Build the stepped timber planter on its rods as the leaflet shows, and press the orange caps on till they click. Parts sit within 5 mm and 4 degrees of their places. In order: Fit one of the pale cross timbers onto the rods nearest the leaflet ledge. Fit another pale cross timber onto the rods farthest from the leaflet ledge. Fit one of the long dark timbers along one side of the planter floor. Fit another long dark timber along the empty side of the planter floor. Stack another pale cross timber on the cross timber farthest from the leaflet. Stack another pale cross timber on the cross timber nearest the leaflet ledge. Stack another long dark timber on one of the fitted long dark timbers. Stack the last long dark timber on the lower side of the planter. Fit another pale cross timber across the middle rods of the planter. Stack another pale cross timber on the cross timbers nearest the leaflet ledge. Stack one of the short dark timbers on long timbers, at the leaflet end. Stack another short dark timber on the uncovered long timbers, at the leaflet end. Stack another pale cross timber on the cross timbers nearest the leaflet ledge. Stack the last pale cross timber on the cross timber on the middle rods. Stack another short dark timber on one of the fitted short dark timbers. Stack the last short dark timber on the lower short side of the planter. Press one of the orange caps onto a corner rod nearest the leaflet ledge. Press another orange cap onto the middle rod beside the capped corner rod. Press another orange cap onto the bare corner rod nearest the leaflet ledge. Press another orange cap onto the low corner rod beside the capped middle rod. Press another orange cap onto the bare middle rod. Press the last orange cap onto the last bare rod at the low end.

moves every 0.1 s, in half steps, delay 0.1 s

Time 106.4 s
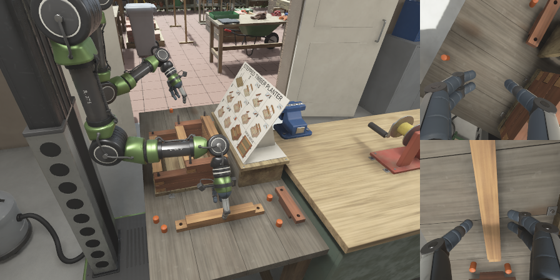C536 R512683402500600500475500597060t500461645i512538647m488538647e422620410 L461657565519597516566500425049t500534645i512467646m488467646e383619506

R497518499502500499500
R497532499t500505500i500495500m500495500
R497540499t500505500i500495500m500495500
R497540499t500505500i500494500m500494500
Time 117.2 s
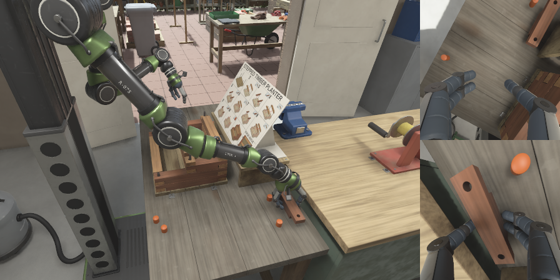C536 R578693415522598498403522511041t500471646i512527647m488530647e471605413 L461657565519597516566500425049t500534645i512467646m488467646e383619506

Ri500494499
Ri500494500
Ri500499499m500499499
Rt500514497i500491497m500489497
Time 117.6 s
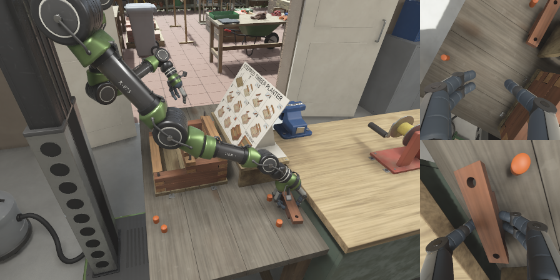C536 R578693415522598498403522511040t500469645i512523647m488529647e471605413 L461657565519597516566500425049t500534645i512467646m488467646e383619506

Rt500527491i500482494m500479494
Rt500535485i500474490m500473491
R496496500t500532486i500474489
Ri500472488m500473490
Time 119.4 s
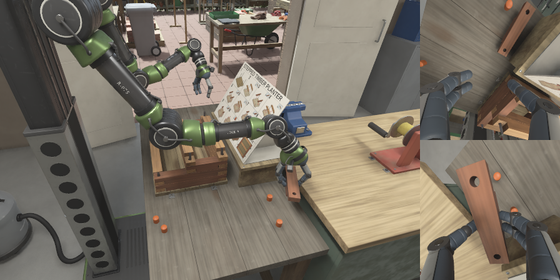C536 R574663416508599491407511536033t500474644i512522646m488526646e467607416 L495648565499599485568490427061t500540645i512461646m488462646e416615535

R472494499504568532500 L624464500466498517500
R471496498507568533500 L615468501468498516500
R471496498510566531500 L588484497475498512500
R470496496513566532500 L558500498484498509500
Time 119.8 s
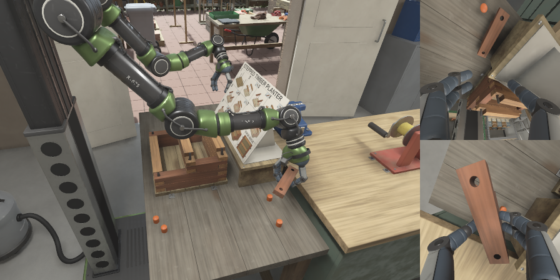C536 R569662416482598496433491574033t500474644i512522646m488526646e482596419 L520641565487592462570482431061t500540645i512461646m488462646e444597551

R468496495516566528500 L526508497
R468494495519566526500 L508504498497500499500
R466496496521566525500
R466496496524566523500
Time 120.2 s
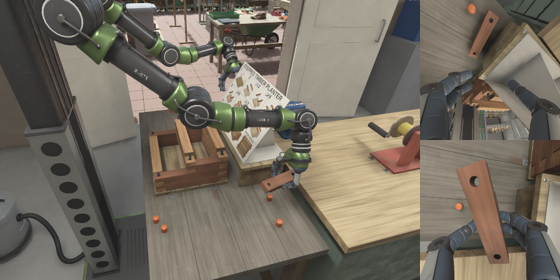C536 R563662416468593516471474592033t500474644i512522646m488526646e492587415 L526642565484589457571480432061t500540645i512461646m488462646e448592553

R466496496527566519500
R466498496528564517500
R465498494528564514500
R463498495529564511500
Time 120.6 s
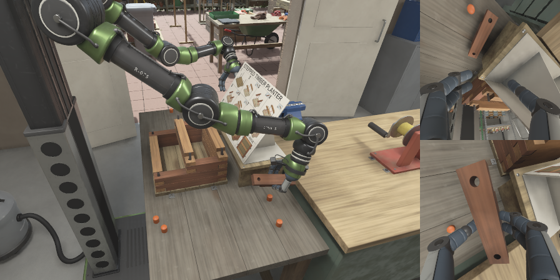C536 R558662416470585544513458590033t500474644i512522646m488526646e492586408 L526642565485589457570479432061t500540645i512461646m488462646e448592553

R461496496532566508500
R461498496532566505500
R461498496533566502500
R461498499533566498500
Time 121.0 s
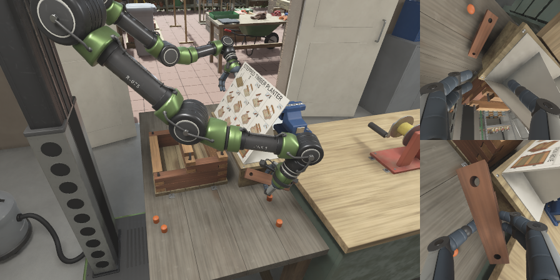C536 R553662416486575565544446571033t500474644i512522646m488526646e484595402 L526642564485589457570479432061t500540645i512461646m488462646e448592553

R461498499534566495500
R461500499532564491500
R460498502531564490500
R461498503529566486500
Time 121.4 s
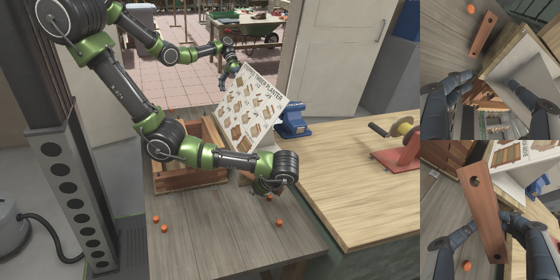C536 R548661416518560578565434536033t500474644i512522646m488526646e465608399 L526642564485589457570479432061t500540645i512461646m488462646e448592553

R459498509527566483500
R457496513523568483500
R452490524518568483500t500530488m500472489
R447482536513570486500
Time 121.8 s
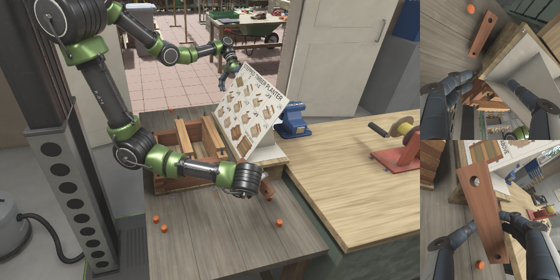C536 R541661418558543569565424493033t500474644i512522646m488526646e434619406 L526642564485589457570479432061t500540645i512461646m488462646e449592553

R442472553507572492500
R438462566502572499500
R434452582498570508500
R432446592495566516500
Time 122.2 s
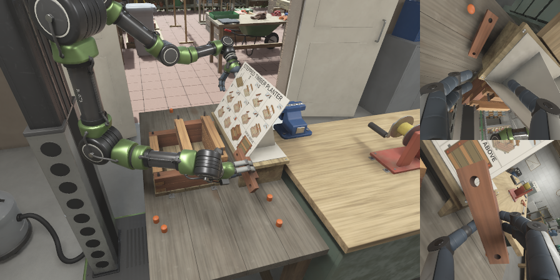C536 R531656427584539538552422465033t500474644i512522646m488526646e405619412 L525642565485589457570479432061t500540645i512461646m488462646e449592553

R431438602498562526500
R432432608500558532500
R433430615503554539500
R435428618505548545500
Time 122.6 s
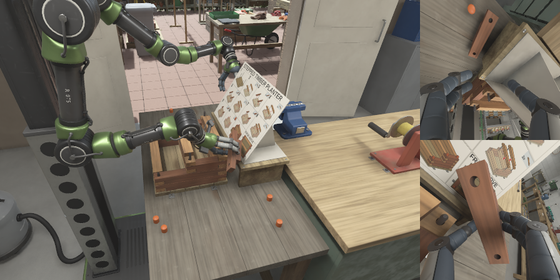C536 R519645445584553505548429448033t500474644i512522646m488526646e403618403 L525642565485589457570479432061t500540645i512461646m488462646e449592554

R435428623509544550500
R435426625513542552500
R435426625517540552500
R435424623519540551500
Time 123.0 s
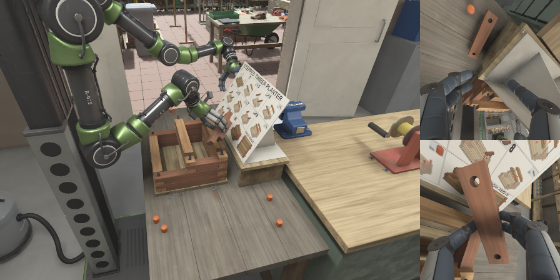C536 R508633466564576487548447430033t500474644i512522646m488526646e423620413 L526643565485589457570480432061t500540645i512461646m488462646e449592553

R436426620524540551500
R438426619525540550500
R438426619529538548500
R438426619531538544500
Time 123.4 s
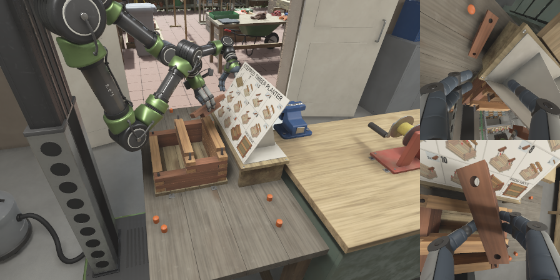C536 R496621488536593487541472413033t500474644i512522646m488526646e438616431 L525642565485589457570479432061t500540645i512461646m488462646e449592553

R438426619537538541500
R439430616538538540500
R444446606537536534500
R452472591534532529500
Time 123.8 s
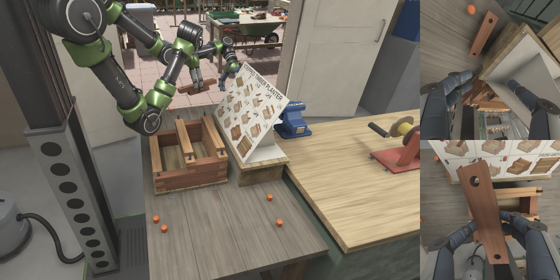C536 R484609510510599502522500403033t500474644i512522646m488526646e443611442 L525643565485589457570479432061t500540645i512461646m488462646e448592553

R468504561524522519500
R482526530515510510500
R495528507
R499518498
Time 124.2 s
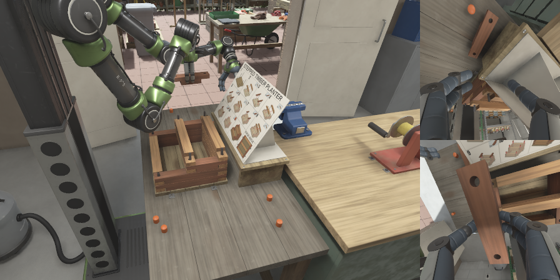C536 R478609521500599514510514402033t500474644i512522646m488526646e441612440 L525642565485589457570479432061t500540645i512461646m488462646e448592553

hold
hold
hold
hold
hold
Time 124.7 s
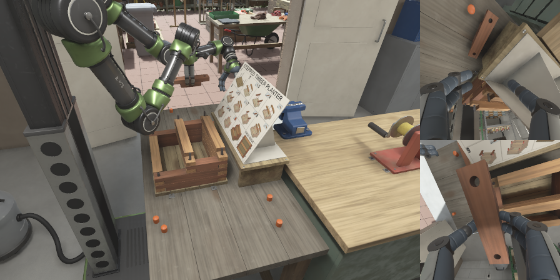C536 R478611521500599515510515402033t500474644i512522646m488526646e441613440 L525643565485589457570479432061t500540645i512461646m488462646e449592553

R499498494 L497496495
Rt500529489i500471488
hold
L497498495
hold
